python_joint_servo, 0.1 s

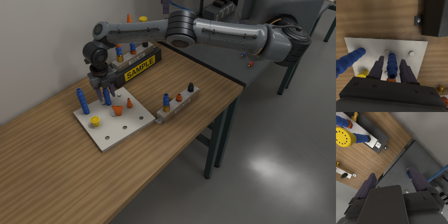R joints -20 137 39 126 -68 40 159, 380 -270 257, 0 0 -100, 0 -100 0, 94. L joints 103 -7 -144 38 -59 50 -101, 669 103 65, 0 0 -100, -91 -42 0, 44. Torso joints 384. Base. Camera 489 891 804, -7 -67 -74, -99 11 -1
right.servo_j([-0.341, 2.398, 0.682, 2.193, -1.182, 0.703, 2.767])
right.gripper.move(0.094)
left.servo_j([1.789, -0.123, -2.513, 0.671, -1.029, 0.874, -1.769])
left.gripper.move(0.044)
torso.move(0.384)
base.move(0.000, 0.000, 0.000)

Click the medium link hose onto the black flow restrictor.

left.servo_j([1.770, -0.122, -2.510, 0.669, -1.016, 0.856, -1.761])
